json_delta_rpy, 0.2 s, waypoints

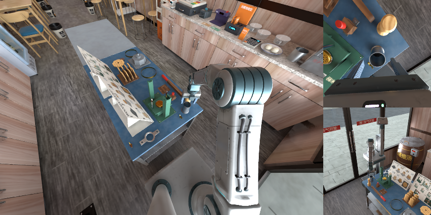R 372 466 881, -1 0 -100, 81 -59 -1, 78. Base. Head 56 59. Camera -38 206 1532, 29 43 -85, 83 -56 0

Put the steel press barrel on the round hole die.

{"arm": {"position": {"x": -1.1, "y": -1.4, "z": -31.2}}, "base": {"forward": -0.1, "left": 0.0, "turn_left": 0.0}}
